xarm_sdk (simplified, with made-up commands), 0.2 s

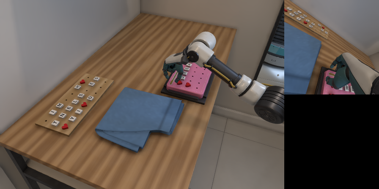R 584 -624 99, 1 -1 -100, 88 -47 1, 18, tips 15 24 124, 15 70 125, 6 44 74, -10 40 66, -22 39 60. Base. Camera 585 209 710, 12 -75 -65, -99 -16 0
arm.set_servo_cartesian([584.4, -624.2, 98.7, 179.3, 0.0, 62.1])
arm.set_gripper_position(157)
arm.move_thumb(14.8, 24.2, 123.9)
arm.move_index(15.0, 70.0, 125.4)
arm.move_middle(6.1, 43.9, 74.5)
arm.move_ring(-10.1, 40.4, 65.6)
arm.move_little(-21.7, 38.9, 59.9)
base.move(0.0, 0.0, 0.0)

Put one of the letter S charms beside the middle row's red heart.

arm.set_servo_cartesian([583.0, -623.2, 100.1, 179.2, 0.0, 62.1])
arm.set_gripper_position(159)
arm.move_thumb(14.9, 24.1, 123.9)
arm.move_index(14.7, 70.3, 125.4)
arm.move_middle(6.0, 43.9, 74.5)
arm.move_ring(-10.2, 40.6, 65.8)
arm.move_little(-21.5, 38.8, 59.9)
base.move(10.2, -12.3, 0.8)
